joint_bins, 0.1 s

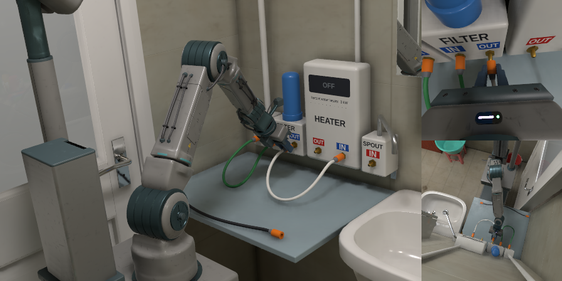R joints -16 36 6 97 109 -18 84, 711 183 934, 67 0 -74, -1 -100 0, 19. Torso joints 474. Camera -555 -928 1558, 61 72 -33, 74 -67 -10

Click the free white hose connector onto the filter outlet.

129 128 129 127 129 127 126 1 128
